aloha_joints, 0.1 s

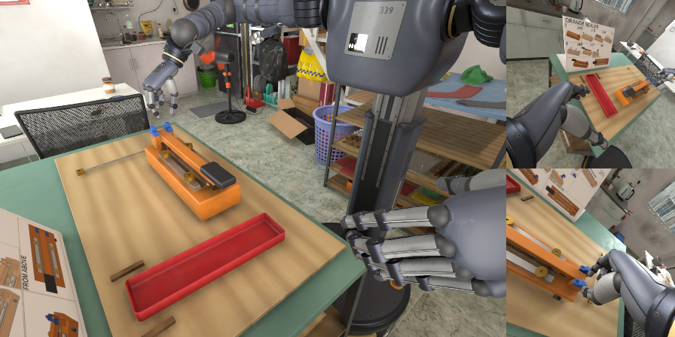R joints 82 81 -91 117 59 -55 47, 506 -366 164, 0 0 -100, 100 -1 0, 12, tips 15 27 124, 15 66 125, 6 44 74, -10 40 66, -21 39 60. L joints 34 50 -7 87 101 -89 20, 517 298 255, -36 -74 -57, -93 31 18, 96, tips 15 12 123, 21 -106 124, 4 -106 125, -13 -107 122, -28 -104 102. Torso joints 730. Base. Camera 766 371 441, -51 -67 -54, -78 63 -3
[0.594, 0.872, -0.114, 1.511, 1.770, -1.556, 0.350, 1.00, 0.015, 0.012, 0.123, 0.021, -0.106, 0.124, 0.004, -0.106, 0.125, -0.013, -0.107, 0.122, -0.028, -0.104, 0.102, 1.434, 1.407, -1.589, 2.039, 1.023, -0.957, 0.822, 0.13, 0.015, 0.027, 0.124, 0.015, 0.066, 0.125, 0.006, 0.044, 0.074, -0.010, 0.040, 0.066, -0.021, 0.039, 0.060, 0.730, 0.000, 0.000, 0.000]

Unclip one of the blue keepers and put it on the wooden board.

[0.594, 0.872, -0.114, 1.511, 1.770, -1.556, 0.350, 1.00, 0.015, 0.012, 0.123, 0.021, -0.106, 0.124, 0.004, -0.106, 0.125, -0.013, -0.107, 0.122, -0.028, -0.104, 0.102, 1.421, 1.405, -1.594, 2.036, 1.007, -0.943, 0.831, 0.13, 0.015, 0.027, 0.124, 0.015, 0.066, 0.125, 0.006, 0.044, 0.073, -0.010, 0.040, 0.066, -0.021, 0.039, 0.059, 0.730, 0.000, 0.000, 0.000]
